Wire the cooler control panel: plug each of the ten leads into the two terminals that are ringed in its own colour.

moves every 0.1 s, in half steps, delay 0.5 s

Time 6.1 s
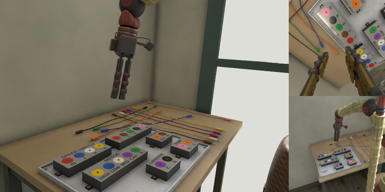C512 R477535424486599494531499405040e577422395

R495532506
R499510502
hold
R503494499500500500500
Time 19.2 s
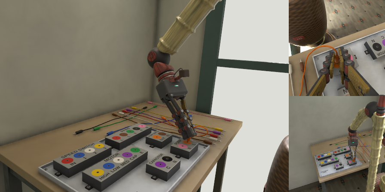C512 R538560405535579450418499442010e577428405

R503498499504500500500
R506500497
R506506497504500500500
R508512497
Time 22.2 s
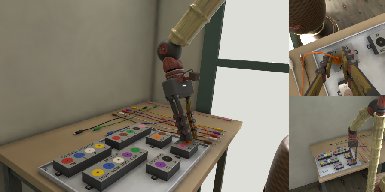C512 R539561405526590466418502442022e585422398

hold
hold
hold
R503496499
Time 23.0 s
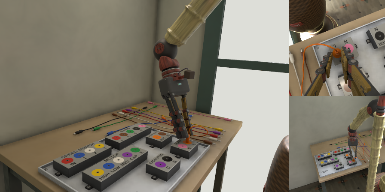C512 R536561409526590465418502442022e583423400

R497396550543506529500
R496422581541510526500
R490458610529514517500
R486484626519514512500
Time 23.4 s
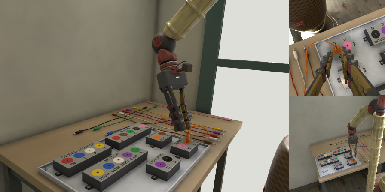C512 R533553412525591467418502443022e585421399

R486496628512514506500
R489498625511516506500
R492506620511516506500
R495518619511514506500
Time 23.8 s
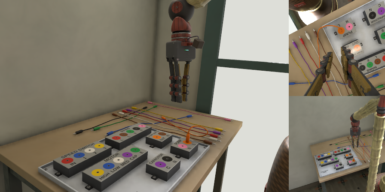C512 R532534426505600494414501449022e605409389

R494542612512512504500
R492568597512512504500
R494590576512510504500
R497598553512506504500
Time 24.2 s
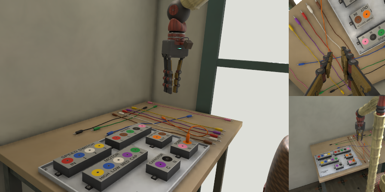C512 R529533454499600502409500459022e603411397

R502588530507504504500
R502570517505502503500
R502544510
R502520501
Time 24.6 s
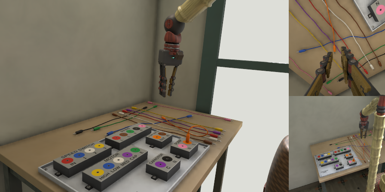C512 R527545477497600509405500468022e596418409

R503502499502500501500
hold
hold
R505508491492498498500
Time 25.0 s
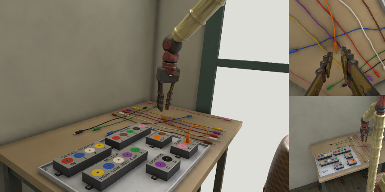C512 R526562483496599514405500470022e589426417

R508518484484496496500
R511524483480496494500
R513526484483496493500
R510524489488496496500
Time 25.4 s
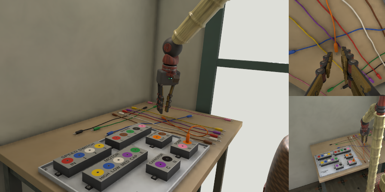C512 R526563483496599515405500470022e589428418

R507520495
R504510497
hold
R503502499
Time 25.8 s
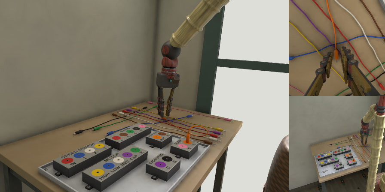C512 R528568480499600504405500468022e587430421

R503502499498500499478
hold
hold
hold
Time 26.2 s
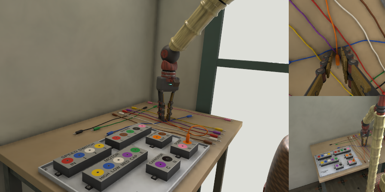C512 R528571480500600500406500467021e585433424

hold
hold
hold
hold
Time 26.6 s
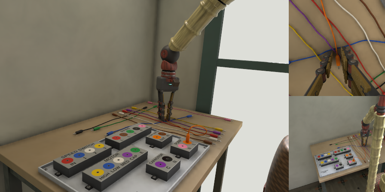C512 R528571480500600499406500467021e585433424

hold
hold
R503466495498502499500
R502430492496502498500
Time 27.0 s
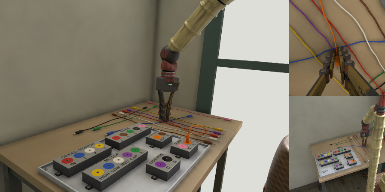C512 R528572479500600499406500467010e585433424

R499402488495502497500
R499396484491502495500
R496396473487504495500
R492402460484506496500
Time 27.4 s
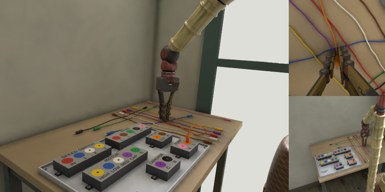C512 R528571479500600499406500467009e585433424

R488418437479506493500
R484436417473508491500
R483460403469510491500
R483478399468510492500
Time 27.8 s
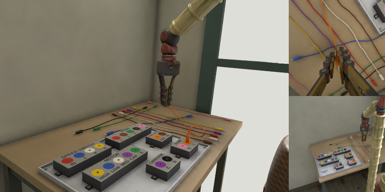C512 R528551476502600494405500468009e590426419

R483490394465510493500
R483494394465510493500
R483498394467512494500
R484498392467512494500
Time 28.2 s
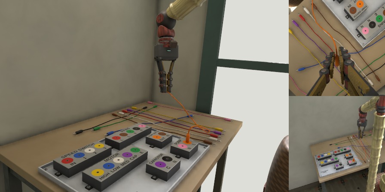C512 R525536461506597478404500474009e591421414

R483502394466510496500
R485510400466510496500
R486528414466512496500
R488544428470512498500
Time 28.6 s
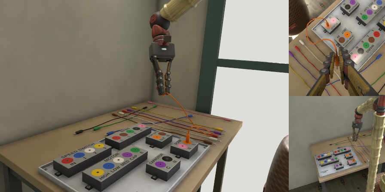C512 R520534438509589455402500481009e587422412

R493560453474508498500
R496566478480506499500
R498562495487506500500
R502548501493504501500
